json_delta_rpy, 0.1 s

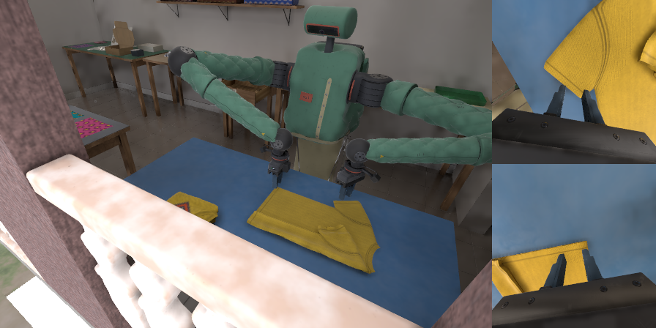R 551 5 49, 1 0 -100, -100 0 -1, 31. L 482 275 49, 0 0 -100, 88 -48 0, 31. Base. Camera 1367 322 725, -72 -42 -56, -51 86 1

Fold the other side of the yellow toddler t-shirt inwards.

{"right": {"position": {"x": -2.7, "y": 0.0, "z": 0.1}}, "left": {"position": {"x": -2.8, "y": -0.5, "z": 0.0}, "rotation": {"roll": 0.0, "pitch": -0.3, "yaw": -0.8}}}
